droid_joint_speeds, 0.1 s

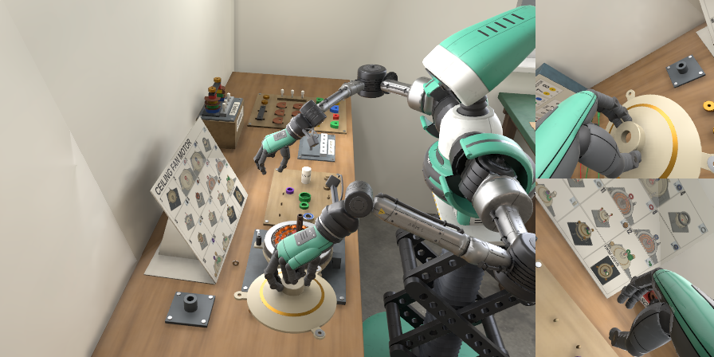R joints 93 48 -89 109 50 -68 50, 564 -133 96, 8 -15 -99, 96 27 4, 36, tips 15 21 124, 23 72 126, 6 72 125, -10 40 66, -21 40 59. L joints 113 96 -87 106 78 -73 24, 465 503 220, 0 1 -100, -97 -24 0, 39, tips 15 -20 124, 24 -73 126, 6 -74 125, -10 -43 56, -22 -42 51. Torso joints 231. Base. Camera 456 1283 926, 7 -85 -52, -99 -10 3

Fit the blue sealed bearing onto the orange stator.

[-0.06, -0.18, 0.01, 0.49, -0.13, -0.53, 1.20, 0.63, 0.000, 0.000, 0.000, 0.000, 0.000, 0.000, 0.000, 0.000, 0.000, 0.000, 0.000, 0.000, 0.000, 0.000, 0.000, 0.01, 0.00, 0.01, 0.00, 0.00, -0.02, 0.00, 0.76, 0.000, 0.000, 0.000, 0.000, 0.000, 0.000, 0.000, 0.000, 0.000, 0.000, 0.000, 0.000, 0.000, 0.000, 0.000, -0.004, 0.000, 0.000, 0.00]
